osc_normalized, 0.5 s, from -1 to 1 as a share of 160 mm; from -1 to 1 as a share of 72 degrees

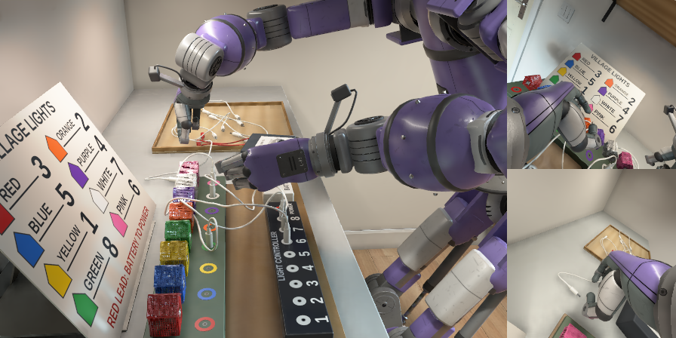R 571 -86 105, 11 7 -99, 15 -99 -6, 12, tips 17 28 106, 18 67 108, 6 43 74, -10 41 66. L 462 189 172, 57 -75 -34, -79 -61 1, 13, tips 17 -27 107, 18 -67 108, 7 -44 74, -10 -40 66. Base. Camera 464 893 465, -4 -92 -40, -100 5 -1

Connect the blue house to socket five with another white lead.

[0.066, -0.098, -0.296, -0.044, 0.081, -0.113, 0.75, 0.000, 0.000, 0.000, 0.000, 0.000, 0.000, 0.000, 0.000, 0.000, 0.000, 0.000, 0.000, 0.205, -0.578, 0.081, -0.095, -0.079, -0.033, 0.73, 0.000, 0.000, 0.000, 0.000, 0.000, 0.000, 0.000, 0.000, 0.000, 0.000, 0.000, 0.000, 0.000, 0.000, 0.000]
